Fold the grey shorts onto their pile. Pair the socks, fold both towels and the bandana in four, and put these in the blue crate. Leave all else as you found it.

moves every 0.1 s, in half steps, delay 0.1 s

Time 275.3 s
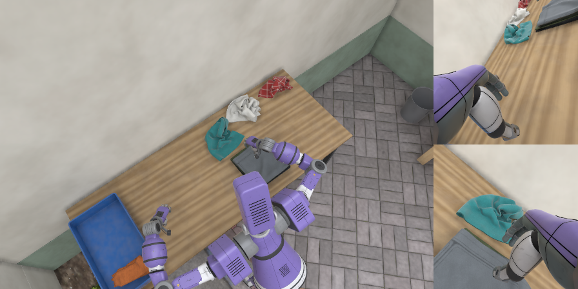C565 R520959462500600500433500574049t515515624i521579626m504579626r487579622e602923411 L400947355500600501483501402057t515489624i521417625m504417625r488417621e414903260

R478516564502496501500t500502500
R477516560
R478518558502498501500
R476520557502498501500
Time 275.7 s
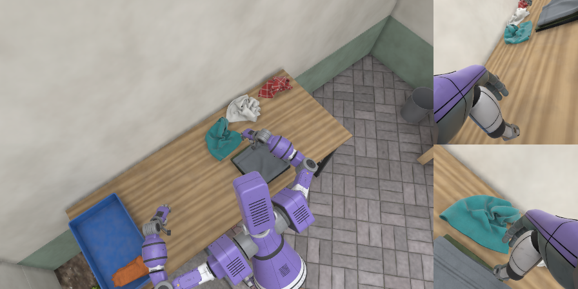C565 R515962476500600499431500572044t515518624i521577626m504577626r487577622e591927416 L400947355500600501483501402057t515489624i521417625m504417625r488417621e414903260

R475522555503498499500
R473526554
R473534556
R473542554502500501500
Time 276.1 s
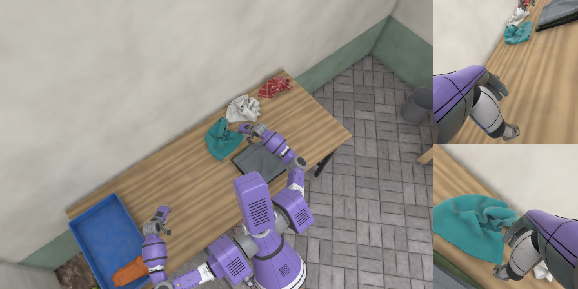C565 R509967488500600500430501571044t515517624i521577626m504577626r487577622e578929420 L400947355500600501483501402057t515489624i521417625m504417625r488417621e414903260

R475550550
R482554538
R487558525
R494554515
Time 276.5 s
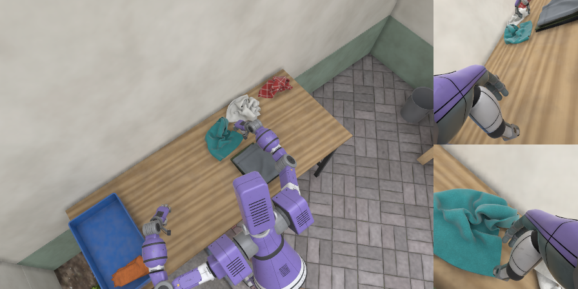C565 R504977499500600499429501571044t515517624i521577626m504577626r487577622e564928422 L400947355500600501483501402057t515489624i521417625m504417625r488417621e414903260

R498548506
R499538502
R500530500
R500516500
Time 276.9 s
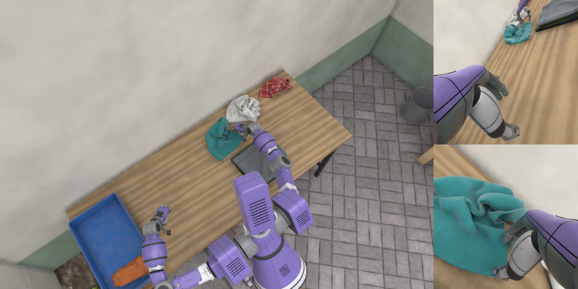C565 R503987500500600500429500571044t515517624i521577626m504577626r487577622e558930421 L400947355500600501483501402057t515489624i521417625m504417625r488417621e414903260

hold
hold
hold
R500502500
R500506500
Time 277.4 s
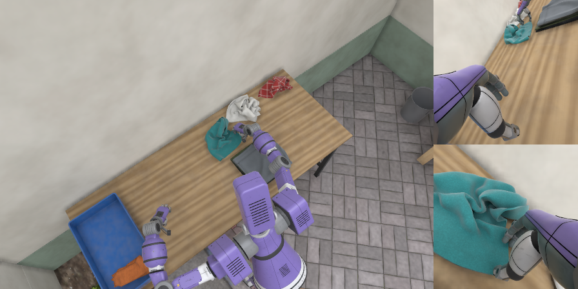C565 R503989500500600500430500571044t515517624i521577626m504577626r487577622e557930421 L400947355500600501483501402057t515489624i521417625m504417625r488417621e414903260

R500506500
R500504500
R500504500
R500506500
